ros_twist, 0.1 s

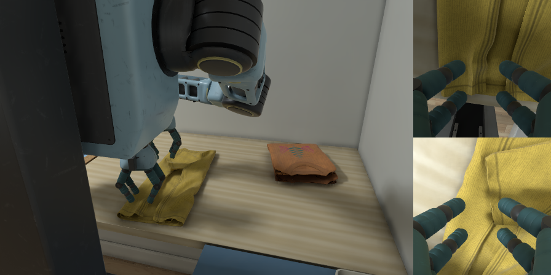R 442 45 67, 0 0 -100, 42 -91 0, 32, tips 19 -24 131, 19 24 131, -19 24 131, -19 -24 131. L 232 11 51, 1 -1 -100, 18 -98 1, 32, tips 19 24 131, 19 -24 131, -19 -24 131, -19 24 131. Base. Camera -339 -333 465, 89 27 -38, 28 -96 -2

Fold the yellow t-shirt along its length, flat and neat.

right_twist: {linear: {x: -0.027, y: -0.036, z: 0.018}, angular: {x: 0.00, y: -0.01, z: -0.33}}
right_gripper: {position: 0.032}
right_thumb: {thumb_x: 0.000, thumb_y: 0.000, thumb_z: 0.000}
right_index: {index_x: 0.000, index_y: 0.000, index_z: 0.000}
right_middle: {middle_x: 0.000, middle_y: 0.000, middle_z: 0.000}
right_ring: {ring_x: 0.000, ring_y: 0.000, ring_z: 0.000}
left_twist: {linear: {x: -0.008, y: 0.019, z: 0.007}, angular: {x: -0.02, y: -0.02, z: 0.26}}
left_gripper: {position: 0.033}
left_thumb: {thumb_x: 0.000, thumb_y: 0.000, thumb_z: 0.000}
left_index: {index_x: 0.000, index_y: 0.000, index_z: 0.000}
left_middle: {middle_x: 0.000, middle_y: 0.000, middle_z: 0.000}
left_ring: {ring_x: 0.000, ring_y: 0.000, ring_z: 0.000}
cmd_vel: {linear: {x: 0.000, y: 0.000}, angular: {z: 0.00}}
